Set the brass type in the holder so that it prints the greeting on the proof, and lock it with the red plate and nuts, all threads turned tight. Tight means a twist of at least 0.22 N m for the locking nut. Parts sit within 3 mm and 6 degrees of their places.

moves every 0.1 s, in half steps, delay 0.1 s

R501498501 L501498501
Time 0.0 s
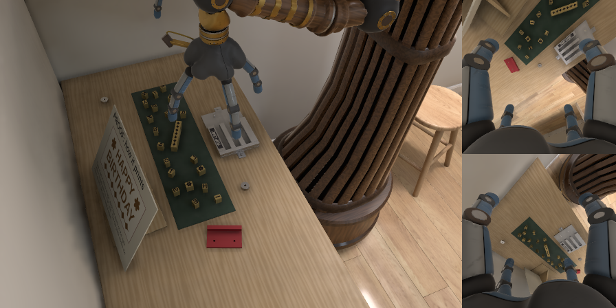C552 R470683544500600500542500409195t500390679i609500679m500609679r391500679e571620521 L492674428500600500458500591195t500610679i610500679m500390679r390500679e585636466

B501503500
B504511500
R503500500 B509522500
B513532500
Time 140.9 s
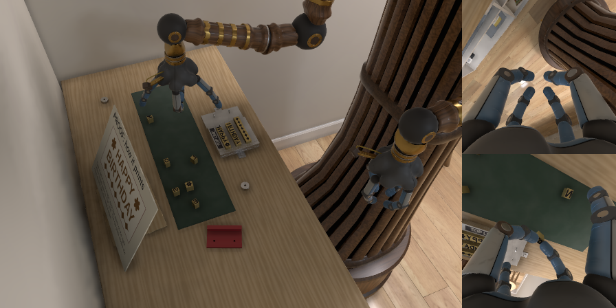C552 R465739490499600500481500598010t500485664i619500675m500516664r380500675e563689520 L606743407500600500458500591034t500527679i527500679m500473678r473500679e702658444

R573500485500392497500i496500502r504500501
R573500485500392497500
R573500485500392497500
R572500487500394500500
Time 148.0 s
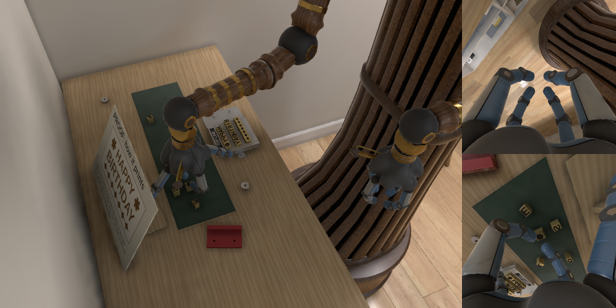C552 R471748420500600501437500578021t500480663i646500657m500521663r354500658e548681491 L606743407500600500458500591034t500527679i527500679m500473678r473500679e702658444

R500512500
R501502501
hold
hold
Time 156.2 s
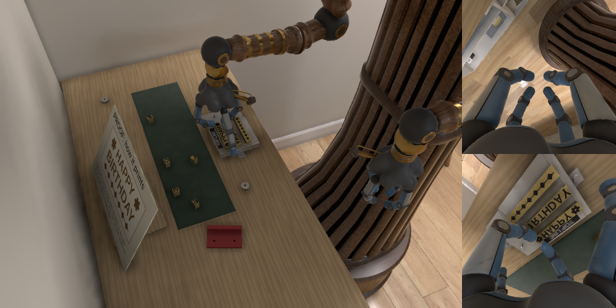C552 R491746478500600500407500464019t500481663i635500664m500519664r365500664e579690532 L606743407500600500458500591034t500527679i527500679m500473678r473500679e702658444

R500452500i503500499m500499499r492500495
Ri506500496
R501496501i505500496r497500499
Ri504500497r498500499
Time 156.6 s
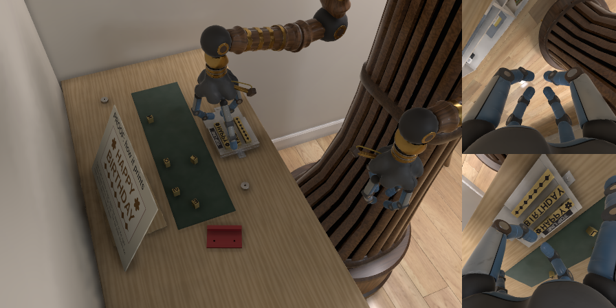C552 R491739478500600500407499464016t500482663i643500659m500518663r357500659e578690531 L606743407500600500458500591034t500527679i527500679m500473678r473500679e702658444

Ri503500498r497500498
Rt500496503i500500501m500504503r499500500
Rt500476514i490500508m500523514r509500507
Rt500448520i477500516m500550520r523500516
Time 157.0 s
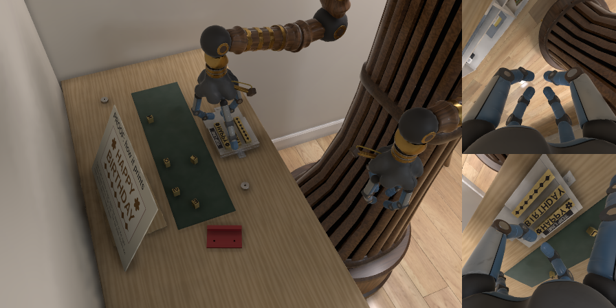C552 R491739478500600500407500464030t500475668i643500660m500524668r357500660e578690531 L606743407500600500458500591034t500527679i527500679m500473678r473500679e702658444

Rt500435515i469500518m500572514r526500516
Rt500436502i474500513m500565503r517500509
Rt500458495m500545496r512500504
Rr508500502
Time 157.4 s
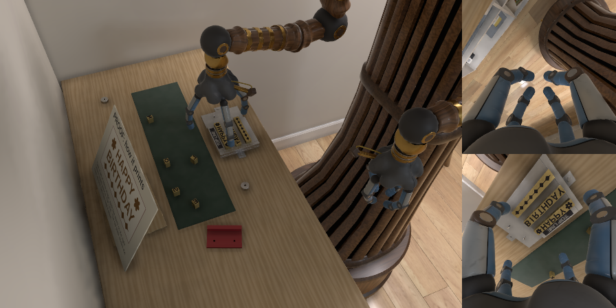C552 R491739478500600500407500464184t500397681i612500678m500601681r385500678e578690531 L606743407500600500458500591034t500527679i527500679m500473678r473500679e702658444

hold
Rm500503499
hold
R501500490500496500500t500510500i493500500m500495499r505500499
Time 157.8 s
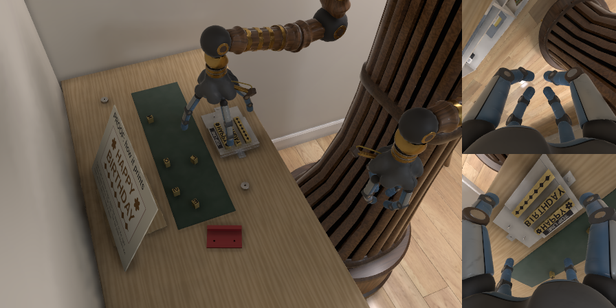C552 R491739478500600500407500464195t500390679i610500678m500609679r390500679e578690531 L606743407500600500458500591034t500527679i527500679m500473678r473500679e702658444

R503500473500490500500t500513500i488500500m500489499r511500499
R505498445500480500500t500511500i488500500m500489500r511500500
R506498411500468500500t500507500i488500500m500489500r512500500
R507498385500458500500t500505500i488500500m500488500r512500500
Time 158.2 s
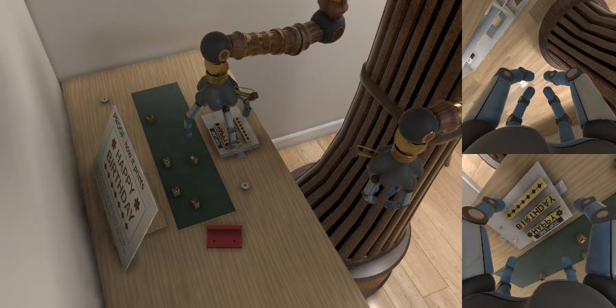C552 R491739469500600500412500453175t500404679i597500679m500598679r402500679e576690528 L606743407500600500458500591034t500527679i527500679m500473678r473500679e702658444

R510500374500452500500t500504500i488500500m500488500r512500500
R510500371500452500500t500505500i488500500m500488500r512500500
R510498371497452500500t500507500i488500500m500488500r512500500
R508496372497452500500t500508500i488500500m500488500r512500500e461484424
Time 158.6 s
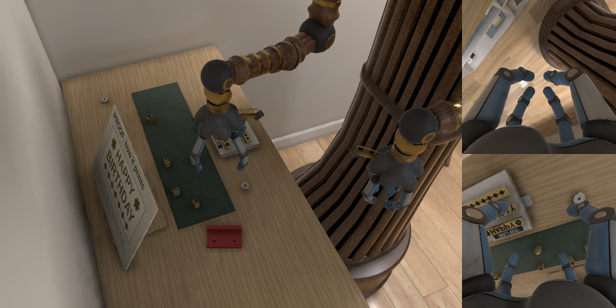C552 R493739437500600501438501422150t500411679i581500679m500582679r419500679e563689511 L605743407500600500458500591034t500527679i527500679m500473678r473500679e702658444

R508498372497452500500t500509500i488500500m500488500r512500500
R511498369497450500500t500509500i488500500m500488500r512500500
R508498372499452501500t500509500i489500500m500489500r511500500
R508498375499454501500t500509500i495500500m500495500r505500500
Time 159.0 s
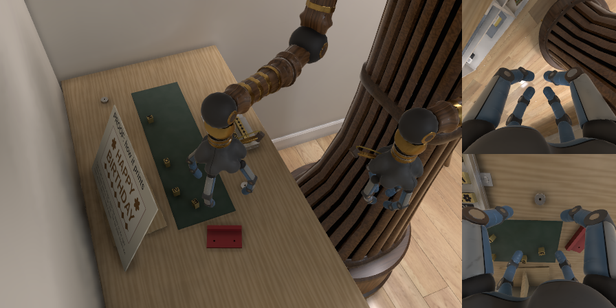C552 R495740412501600501466501406128t500421679i568500679m500569679r431500679e557685497 L605743407500600500458500591034t500527679i527500679m500473678r473500679e702658444

R509498381497454500500t500509500i496500500m500496500r504500500
R507502403497464500500t500511500
R504508439496476502500t500503499i493500499m500493499r507500499
R503510473496488502500t500511498i480500496m500479496r521500496
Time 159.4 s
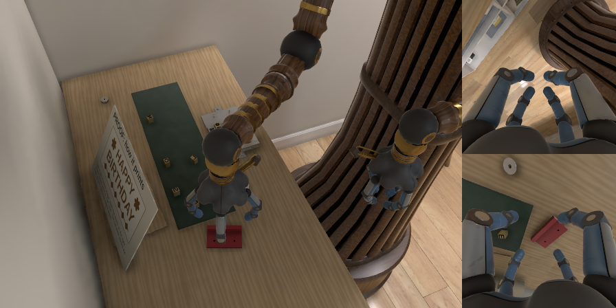C552 R497741387500600502498502400109t500434679i562500679m500563679r437500679e548675477 L605743406500600500458500591034t500527679i527500679m500473678r473500679e702658444

R500506494t500503500i501500500m501500500r500501500
R500500503497500500500m500506501r494500501
hold
hold
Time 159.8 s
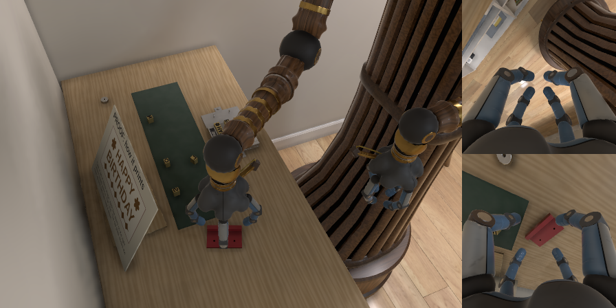C552 R497741386500600500500500400104t500437679i561500679m500561679r439500679e547674477 L606743407500600500458500591034t500527679i527500679m500473678r473500679e702658444

hold
hold
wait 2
R500518506
R502538507
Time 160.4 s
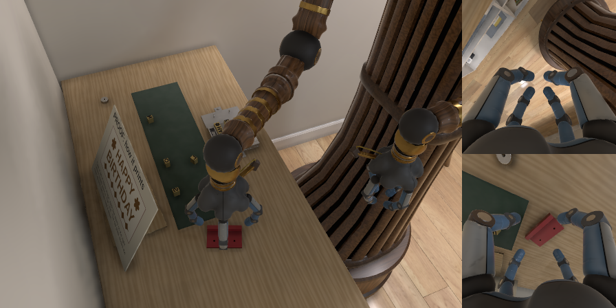C552 R497742386500600500500500400106t500437679i563500679m500563679r437500679e548675477 L606743407500600500458500591034t500527679i527500679m500473678r473500679e702658444

R503540506
R501530501
R501516501
hold
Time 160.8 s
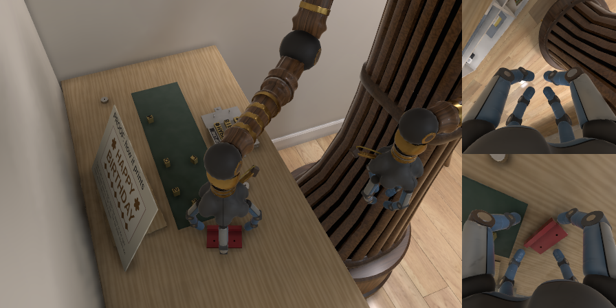C552 R497750386500600500500500400106t500437679i563500679m500563679r437500679e548675477 L606743407500600500458500591034t500527679i527500679m500473678r473500679e702658444

R502498504
hold
hold
hold
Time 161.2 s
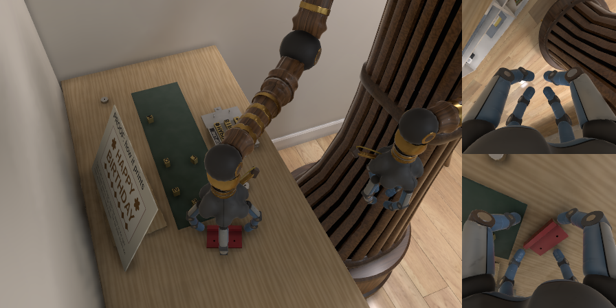C552 R497750386500600500500500400106t500437679i563500679m500563679r437500679e548675477 L606743407500600500458500591034t500527679i527500679m500473678r473500679e702658444

Rt500476499i493500502r507500502
hold
Rt500474498i487500499r513500499
Rt500474494i484500496r516500496
Rt500474493i484500496r516500496
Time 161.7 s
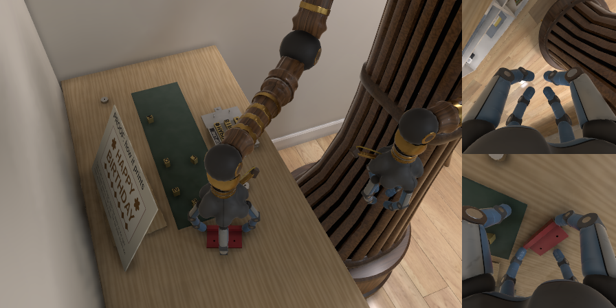C552 R497750386500600500500500400130t500413678i556500680m500563679r444500680e548675477 L606743407500600500458500591034t500527679i527500679m500473678r473500679e702658444

Rt500478493i484499496r516500496
Rt500486496
Rt500490497
Rt500492498i484500496
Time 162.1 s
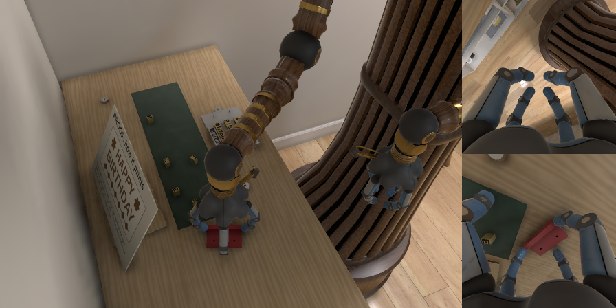C552 R497750386500600500500500400159t500384670i554500679m500563679r446500679e548675477 L606743407500600500458500591034t500527679i527500679m500473678r473500679e702658444

Rt500492497
Rt500492497
hold
R500496503
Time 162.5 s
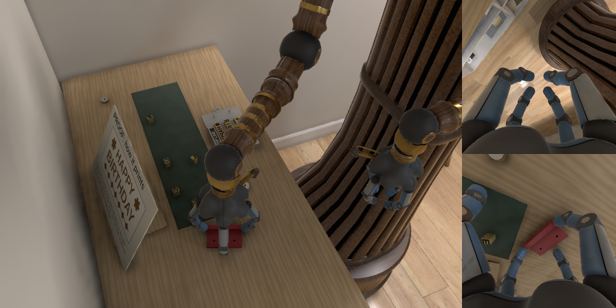C552 R497750386500600500500500400170t500373667i554500679m500563679r446500679e548675477 L606743407500600500458500591034t500527679i527500679m500473678r473500679e702658444

R500484503
R502470504
R502454515500512500500
R500444535500526500500
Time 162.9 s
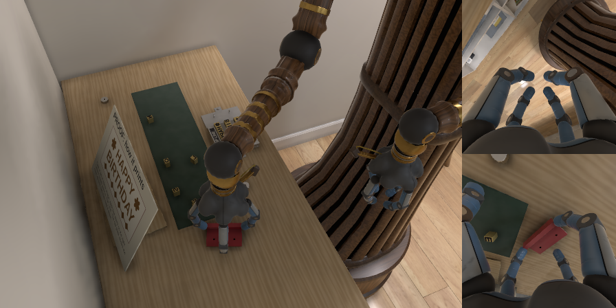C552 R497747386500600500500500400172t500371666i554500679m500563679r446500679e548675478 L606743407500600500458500591034t500527679i527500679m500473678r473500679e702658444

R500448565500550500500
R500460592500572500500
R501476609500584497500
R500490616501588499500
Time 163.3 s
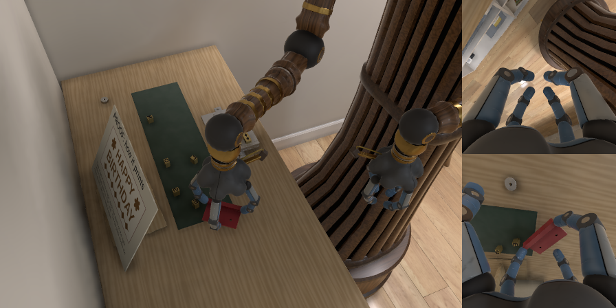C552 R497737399499600500464499407172t500371666i554500679m500563679r446500679e553680487 L606743407500600500458500591034t500527679i527500679m500473678r473500679e702658444

R500500616501590499500
R500500616501592499500
R498500615503590500500
R500500616503590500500
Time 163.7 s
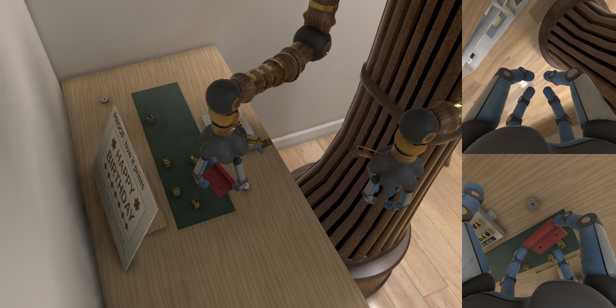C552 R497735427500600499409499458172t500371666i554500679m500563679r446500679e563688508 L606743407500600500458500591034t500527679i527500679m500473678r473500679e702658444

R500500616501590499500
R501500615501588499500
R501500615501588499500
R501500615501590499500
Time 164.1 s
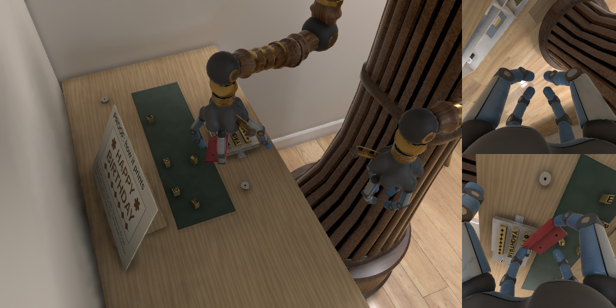C552 R496736449500600499401500517172t500371666i554500679m500563679r446500679e569690519 L605743407500600500458500591034t500527679i527500679m500473678r473500679e702658444

R501498615503590500500
R501500609501586501500
R500502598500576500500e535496551
R502506581501562499500
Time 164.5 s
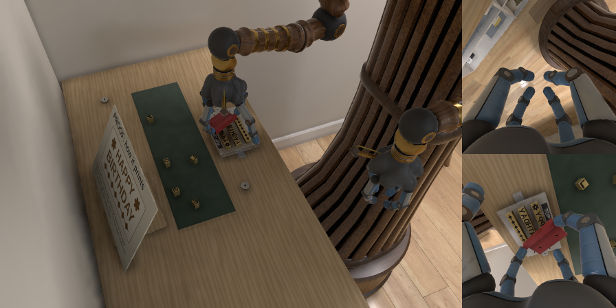C552 R496736476500600499440501580172t500371666i554500679m500563679r446500679e580690536 L606743407500600500458500591034t500527679i527500679m500473678r473500679e702658444

R502512551503540500500
R500516527501520501500
R499510510500508500500
hold
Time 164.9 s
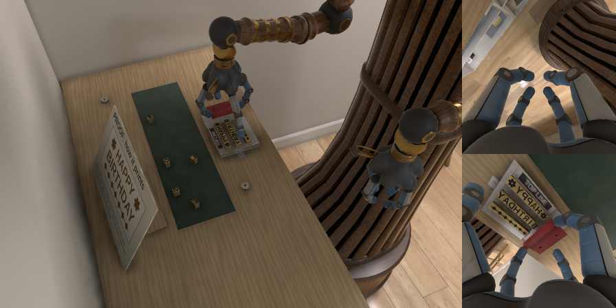C552 R496738486500600499463501593172t500371666i554500679m500563679r446500679e583689539 L606743407500600500458500591034t500527679i527500679m500473678r473500679e702658444

R501498499501498501500
hold
hold
R500508503
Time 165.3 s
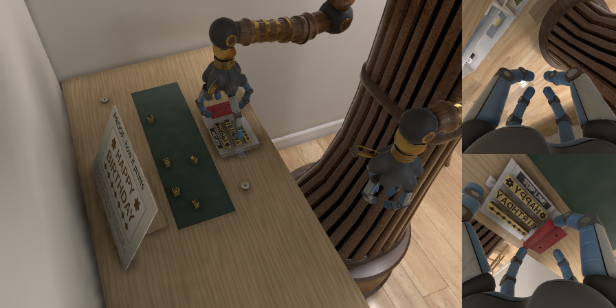C552 R496739486500600500464500593172t500371666i554500679m500563679r446500679e584689539 L606743407500600500458500591034t500527679i527500679m500473678r473500679e702658444

R502516504499500501500
R501516501
R501514499
hold
